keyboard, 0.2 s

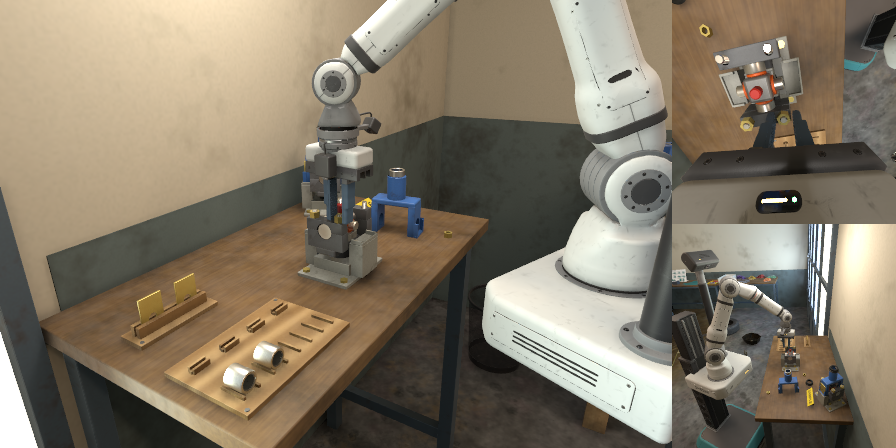R 2 276 770, 0 100 0, 78 0 -63, 24. Base. Camera 407, -1 36 93, 100 2 0

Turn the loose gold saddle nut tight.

> q12 x24
